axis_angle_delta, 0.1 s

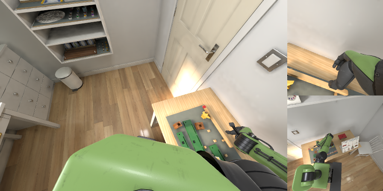R 326 -516 121, 25 -2 -97, 38 -92 12, 42, tips 15 18 124, 24 75 125, 6 75 125, -10 40 66. Base. Head 11 61. Camera 115 13 759, 48 10 -87, 20 -98 0

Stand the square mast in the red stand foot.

position: 0.1 0.1 -2.1; rotation: 0.77 -0.16 0.62 6.5; gripper: 4.2; thumb: 0.0 0.0 0.0; index: 0.0 0.0 0.0; middle: 0.0 0.0 0.1; ring: 0.0 -0.1 0.0
base: 0.0 0.0 0.0
